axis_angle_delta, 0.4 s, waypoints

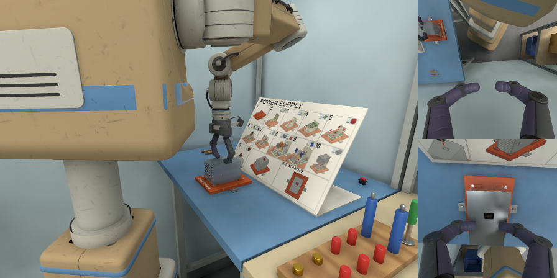R 297 -255 77, 0 0 -100, -84 -54 0, 36, tips 0 -27 130, 0 26 130. L 264 139 427, 0 0 -100, -51 86 0, 25, tips 0 21 130, 0 -20 130. Base. Camera -399 -294 350, 96 11 -27, 11 -99 -3

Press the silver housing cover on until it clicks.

right position: -0.2 0.0 -1.4; rotation: -0.06 0.93 0.36 0.1; gripper: 2.8; thumb: 0.0 0.6 -0.2; index: 0.0 -0.9 -0.3
left position: 0.0 0.1 0.0; gripper: 2.4; thumb: 0.0 0.1 0.0; index: 0.0 0.0 0.0
base: 0.0 0.0 0.0
